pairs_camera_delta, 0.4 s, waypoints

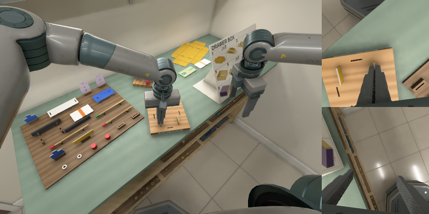R 325 -13 605, 21 61 76, 16 75 -64, 100. L -3 61 647, -5 66 75, -99 9 -14, 2. Base. Camera 576, 0 -65 -76

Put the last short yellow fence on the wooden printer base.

R: position x=+0 y=+0 z=+0 | L: position x=-3 y=+5 z=+5 rotation rx=+0.3 ry=+1.9 rz=-1.7 grip=-2 | base forward=+0 left=+0 turn_left=+0.0
